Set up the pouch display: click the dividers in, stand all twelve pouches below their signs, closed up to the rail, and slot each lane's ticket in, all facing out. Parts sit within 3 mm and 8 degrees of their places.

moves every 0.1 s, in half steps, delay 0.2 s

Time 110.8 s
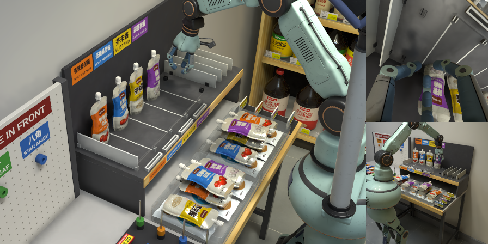C537 R506731646483598508454499411026t500479646i519511646m482511646e573636585

R533532563501502498500
R515536528
R502530504501500498500
hold
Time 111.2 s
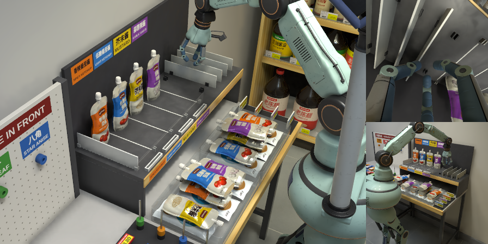C537 R516735665484598508453499411026t500479646i519511646m482511646e576644596

hold
R500500500
hold
R500508500
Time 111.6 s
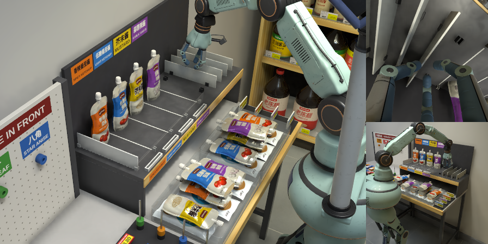C537 R517739665484598508453500411026t500479646i519511646m482511646e575645597

R500520500
R500532500
R500538500
R500536500t500503499i496498499m503498499
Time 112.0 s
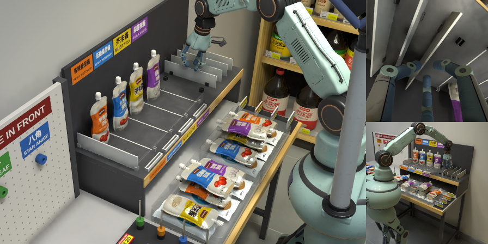C537 R517742665484598508453500411026t500479646i519511646m482511646e575646597

R500530500t500511495i486492493m514492493
R500518500t500504500i496498500m503498500
R502508501t500501502i499499502m501500502
R502502504t500499503i502501504m498501504
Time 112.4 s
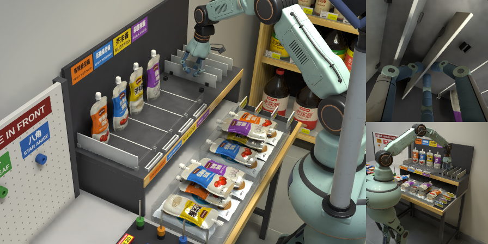C537 R516749666484598508453500411011t500486644i511507643m489507643e573649599

R502500504t500503501i498499501m501499502
Rt500505500i496497500m504498500
R502500501t500505500i495497500m505497500
Rt500505500i495497500m505497500
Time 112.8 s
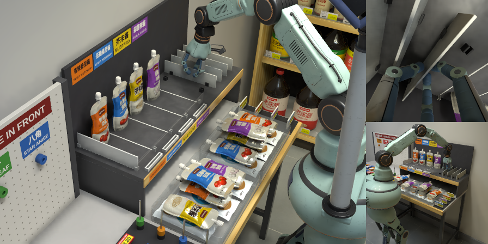C537 R517750666484598508453500411012t500486647i512507647m488507647e573650599

Rt500500499i495497500m503498500
Rt500499499i494496499m500500499
Rt500514493i484490489m516490489
Rt500527484i471483474m529483475
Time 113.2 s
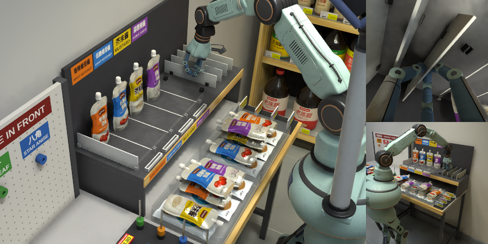C537 R517750666484598508453500411006t500488647i508505648m491506648e573650599

R500486500t500534476i465479461m536479464
R500462500503500500500
R501442488504500498500t500531477i466479463
R503434472504500498500
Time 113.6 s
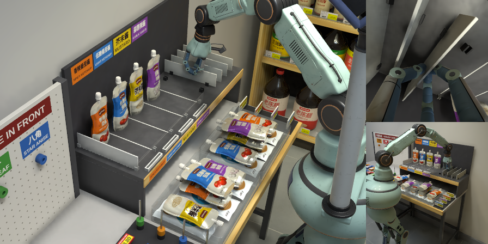C537 R517748666484598508453500412000t500491646i504504646m495505645e574649599

R508446441504498498500
R515472405501496498500
R519492381
R521498372500496500500
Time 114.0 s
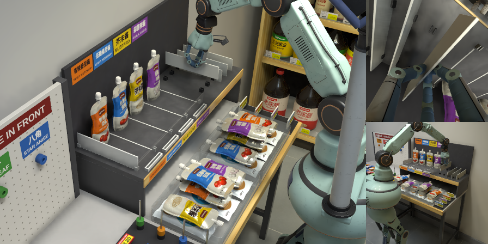C537 R518736657485598511454503411000t500491646i504505646m495505645e577639592

R519500371500496500500
R515500373498496499500
R502500374498494499500
R485498378498494499500
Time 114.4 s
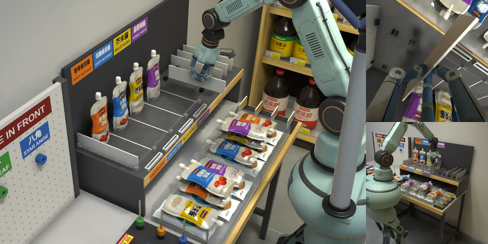C537 R523736633485598512456504410000t500491646i504505646m495505645e582625576

R465500381498494499500
R448500384498494499500
R439500387497492500500
R439500387497492500500
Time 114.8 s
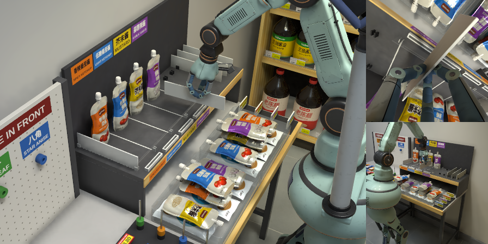C537 R519736603485598511461504408000t500491646i504505646m495505645e585619563

R438500388497492500500
R436500387497492500500
R430500395500494500500
R422502417500494500500
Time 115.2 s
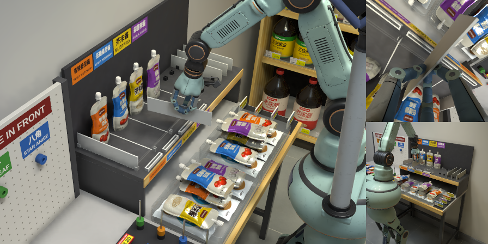C537 R506736578485598509466504406000t500491646i504505646m495505645e580619555

R411504453
R399504496
R395504526499498502500
R401504535
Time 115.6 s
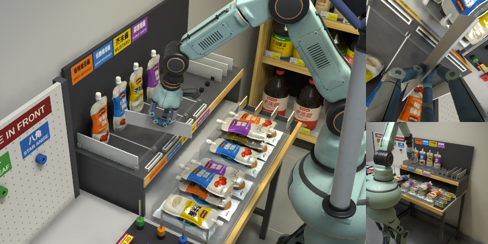C537 R488736564485598509469504405000t500491646i504505646m495505645e570624549

R417502529
R442502519
R466500513
hold
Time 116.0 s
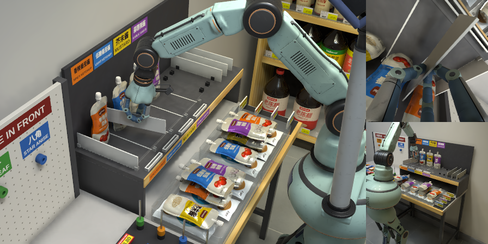C537 R469737569485598509470504405000t500491646i504505646m495505645e556637552

R498498503
hold
hold
hold
hold
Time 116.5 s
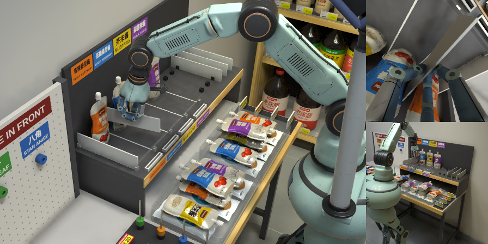C537 R466737570484598509470504405000t500491646i504505646m495505645e554640553

R500502500499500502500
R500506503496500505500
R499506504496498505500
R496502502
R500500500500500500500
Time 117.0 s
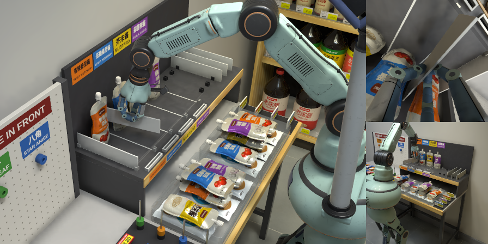C537 R466738571482598507470502405000t500491646i504505646m495505645e554639553

hold
hold
hold
hold
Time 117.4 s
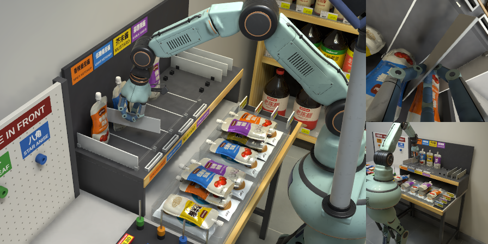C537 R466738571482598507470501405000t500491646i504505646m495505645e554639554

hold
R501506498
R504512498
R504522498
R501528498
R498528496500506500500
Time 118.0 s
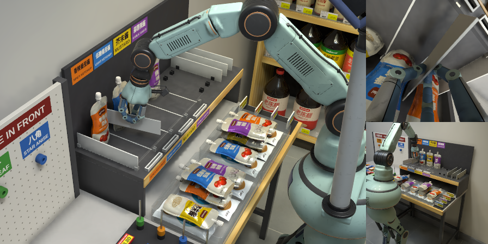C537 R466739571482598507470501405000t500491646i504505646m495505645e554639554

R497524493500512500500
R495516489500518500500
R494506488500520500500
R496500492499516502500
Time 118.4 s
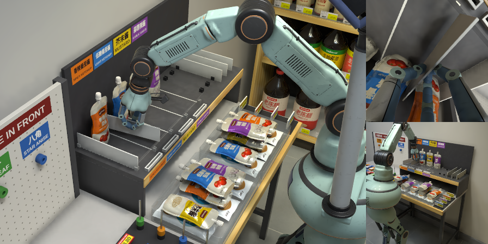C537 R466745570483598508465501407000t500491646i504505646m495505645e552642553

R498500496499512502500
R500500497500506500500
hold
hold
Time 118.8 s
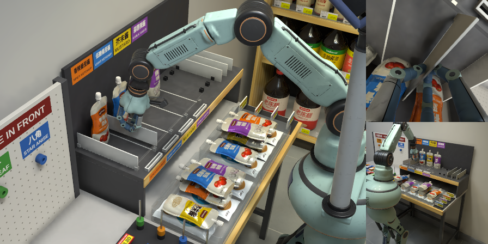C537 R465746568483598509454501411000t500491646i504505646m495505645e551643552

hold
R498502499
R498504496
R498510496
R500516497
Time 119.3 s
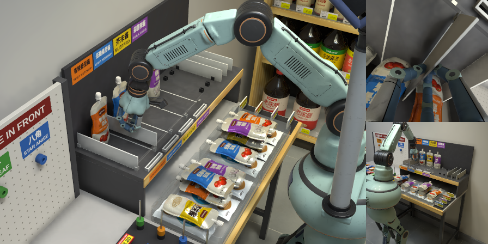C537 R465746568483598510454501411000t500491646i504505646m495505645e551643552

R500522500
R500524500
R500524500
R500522500
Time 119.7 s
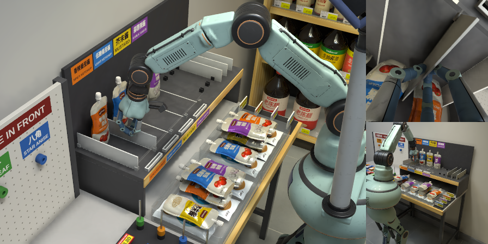C537 R465750567483598510454501411000t500491646i504505646m495505645e549644552

R500524500
R500520500
R500512500
R500504500
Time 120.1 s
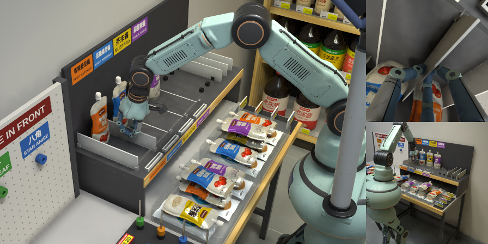C537 R465750567482598510454501411000t500491645i504505646m495505645e549645552

R500500500
R500498500
hold
hold
Rt500517490i480487484m519488485
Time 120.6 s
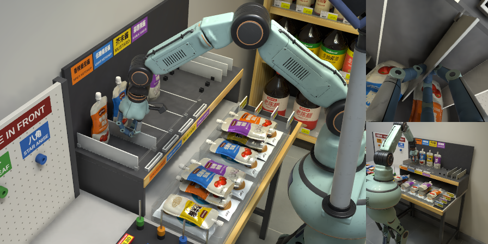C537 R465750567483598509454501411000t500491646i504505646m495505645e549645552

Rt500499500i499500500m501500500
Rt500498500i501501500m498501500
Rt500496500i503502500m497502500
Rm497501499
hold
Rt500501500
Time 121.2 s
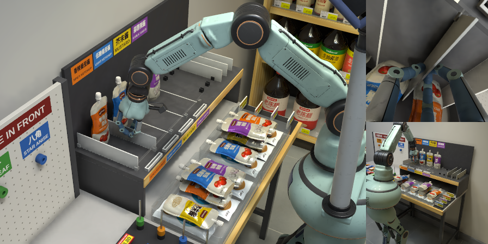C537 R465750567483598510454501411005t500488646i507507647m492507646e549645552

hold
Rt500501500
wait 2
R504476498t500493500i509504500m493503501
R506450499t500492500i510503500m492503501
R511424508m493503501
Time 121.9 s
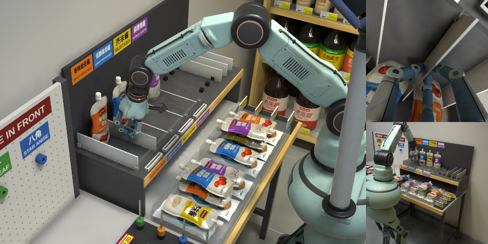C537 R465750567483598510454501411007t500488646i508508646m490507645e549645552

R516416526
R532436562498500499500
R550468595
R560490612
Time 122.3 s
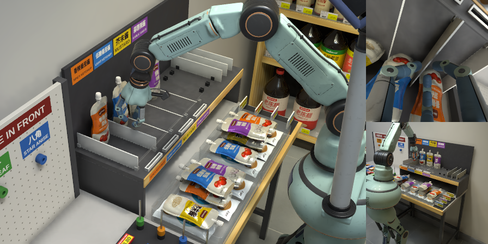C537 R467738569483598510454501411023t500480646i517510646m483510646e555638552

R562496616
R562500616501502498500t500499500
R560500612
R560502612
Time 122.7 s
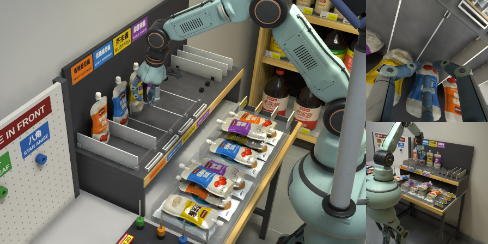C537 R477731589483598509455500411025t500480646i518511646m482511646e563633561

R560500615
R561500613
R560500612
R560502612498500499500
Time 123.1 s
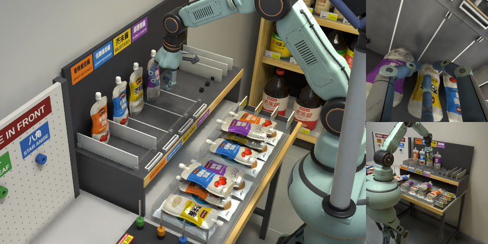C537 R491731617484598509454500411026t500479646i518511646m482511646e568632571

R560500615
R560500615
R560500612
R562502612
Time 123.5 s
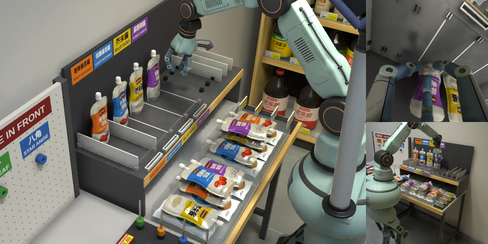C537 R504731642484598508454499411026t500479646i518511646m482511646e572636583

R561506610
R552516599
R540528578501502498500
R524536545
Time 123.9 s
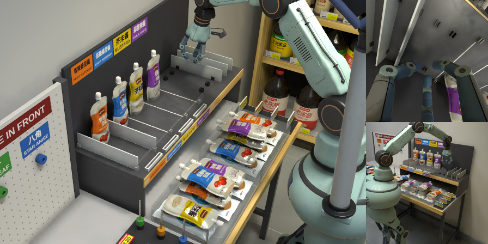C537 R517732666484598507454499411026t500479646i518511646m482511646e576643596

R508534513
R500520500
hold
hold
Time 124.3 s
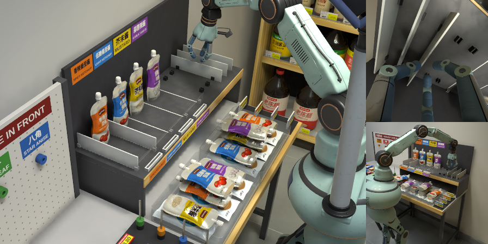C537 R523739677485599508453500411026t500479646i518511646m482511646e577651603

hold
R498514499
R498528499
R500538500
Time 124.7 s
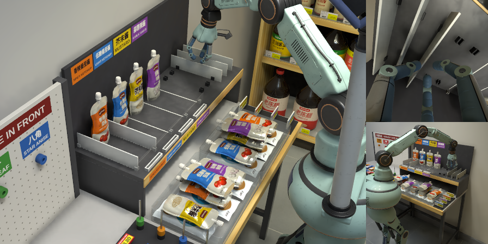C537 R523740677485599508453500412026t500479646i518511646m482511646e577651603

R501540498t500503500i498499500m502498500
R501534498t500506498i491495496m508495497
R500524500t500503500i497498500m503498500
R500514503t500503501i497498501m502498501
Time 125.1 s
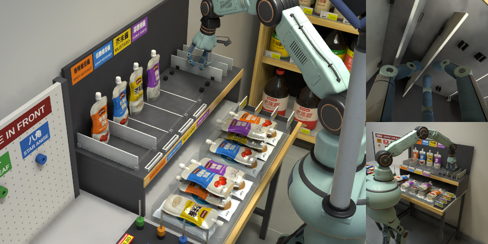C537 R523748677485599508453500412023t500480646i517510646m483510646e576654605

Rm501499502
R502500504t500503501i497498501m503498501
Rt500505500i496497500m504498500
R503500502t500505500i495497500m505497500
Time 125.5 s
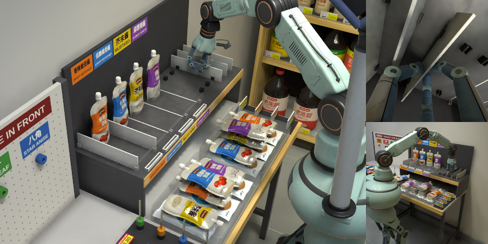C537 R523750677485599508453500412014t500484647i513508647m487507647e576655605

Rt500505500i495497500m505497500
Rt500500499i495497500m505497500
R499500502t500502499i495497499m502498499
Rt500515492i483490488m517490488
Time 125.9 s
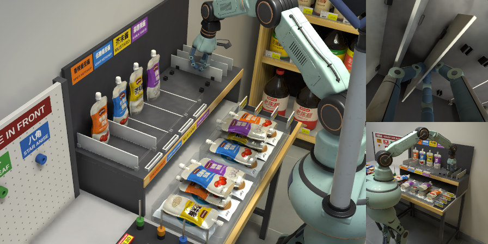C537 R523750678485599508453500412006t500488647i509506648m491505648e576655606

R500500500t500527483i472483474m529483474
R500496500t500533476i465479462m535479463
R500474500i467479464
R501450496503500500500t500530478i467479464
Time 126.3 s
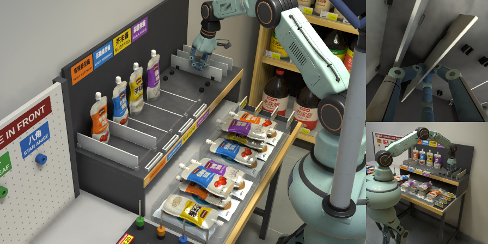C537 R523750678485599508453500412000t500490646i505504646m494504646e576656606

R500436480504498498500m534479464
R499436457504498498500
R501458420502498497500
R503484386501496498500
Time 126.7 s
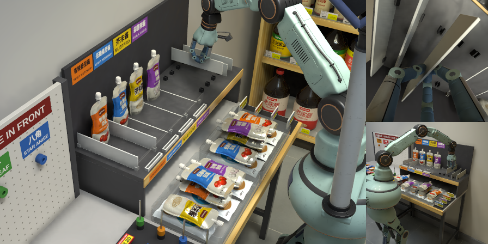C537 R523739675486598510454502411000t500491646i504504646m494504645e577650603

R504498372500496500500
R502500374498496499500
R495500373498494499500
R484500372498494499500
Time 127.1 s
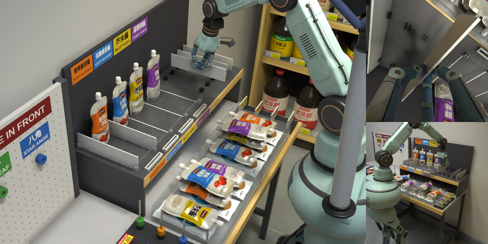C537 R524736651486598511456504410000t500491646i504504646m494504645e580634588

R467498375498492499500
R453498380498492499500
R443500385497492500500
R439500390497492500500
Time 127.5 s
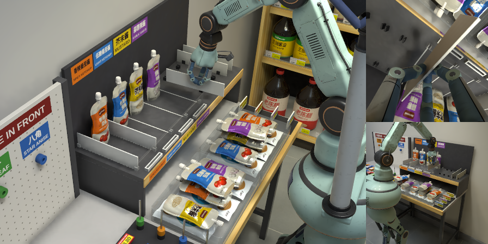C537 R519736624486598511461504408000t500491646i504504646m494504645e582624573

R439500390499490502500
R440500392500490500500
R446500411
R451500435497496500500
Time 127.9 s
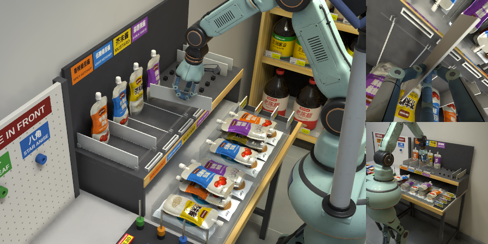C537 R507736599485598509467504406000t500491646i504504646m494504645e578622563

R451500472
R450504504499498502500
R448504517
R447502519
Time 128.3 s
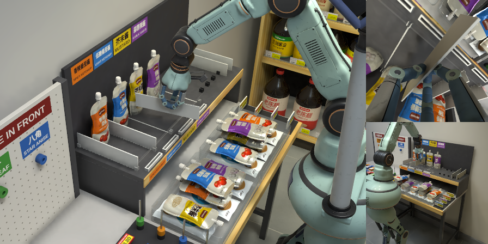C537 R496736588485598509469504405000t500491646i504504646m494504645e573624559

R447502519
R451502517
R455502514
R463502513
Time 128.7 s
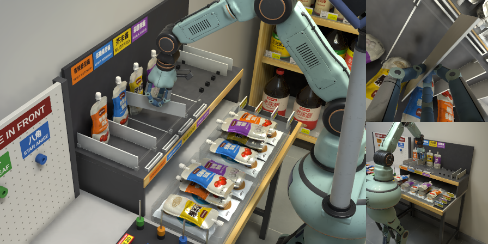C537 R485737592485598508470503405000t500491646i504504646m494504645e565631561

R479502509
R493500503
hold
hold
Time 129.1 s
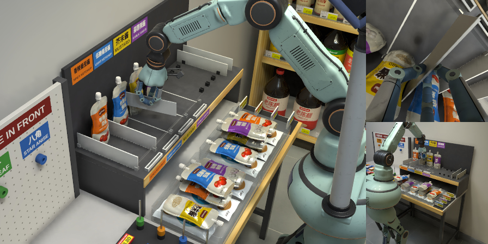C537 R478737594485598508470503405000t500491646i504504646m495504645e560636563

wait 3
R500500500
R499504502499498502500
R499508504495496504500
R498506503
